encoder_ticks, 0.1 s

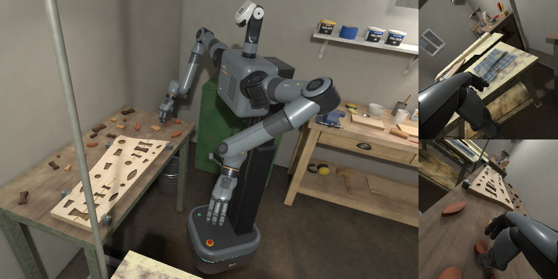R joints 9 104 -74 118 51 10 9, 333 -408 885, 0 0 -100, 77 64 0, 44, tips 17 17 123, 26 77 124, 6 77 124, -13 40 66. L joints 61 119 -103 134 -147 52 -67, 322 456 984, 0 0 -100, -60 -80 0, 96, tips 17 13 122, 29 -106 123, 6 -107 125, -18 -107 121. Torso joints 796. Base. Camera 645 1065 1725, -33 -77 -54, -94 33 11
2148,3231,1206,3394,2631,2165,2153,44,17,17,123,26,77,124,6,77,124,-13,40,66,2747,3407,880,3569,376,2644,1284,96,17,13,122,29,-106,123,6,-107,125,-18,-107,121,796,0,0,2048

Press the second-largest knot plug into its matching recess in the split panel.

2147,3231,1207,3395,2634,2163,2149,44,17,17,123,26,77,124,6,77,124,-13,40,66,2747,3407,880,3568,376,2644,1284,96,17,13,122,29,-106,123,6,-107,125,-18,-107,121,796,0,0,2048
